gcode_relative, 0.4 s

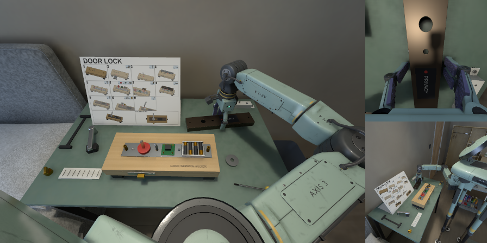R 727 40 28, 0 0 -100, 88 48 0, 80. Base. Head 22 48. Camera 229 29 533, 62 25 -74, 37 -93 0

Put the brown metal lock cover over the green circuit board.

G91 G1 X0.1 Y-0.2 Z-1.8 A0.0 B0.2 C0.0 S39.9
